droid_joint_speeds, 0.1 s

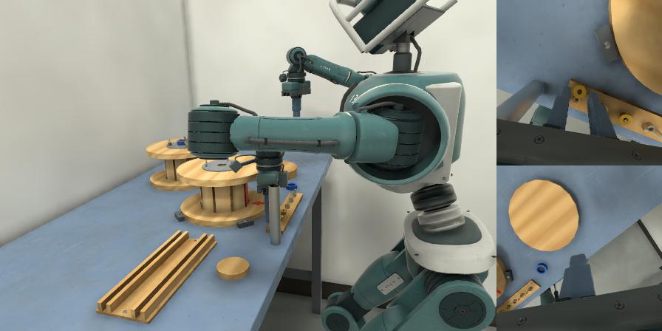R joints 111 84 -86 107 -80 114 -126, 355 -433 218, 0 0 -100, -47 -88 0, 0. L joints 97 27 -103 123 -89 83 -76, 320 75 40, -3 8 -100, 15 -99 -9, 25. Torso joints 326. Base. Camera 80 905 424, 32 -91 -28, -95 -32 -5

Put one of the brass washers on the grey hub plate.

[0.00, 0.00, 0.00, 0.00, 0.00, 0.00, 0.00, 1.00, -0.10, -0.04, -0.08, -0.06, -0.09, -0.04, 0.01, 0.77, 0.000, 0.000, 0.000, 0.00]
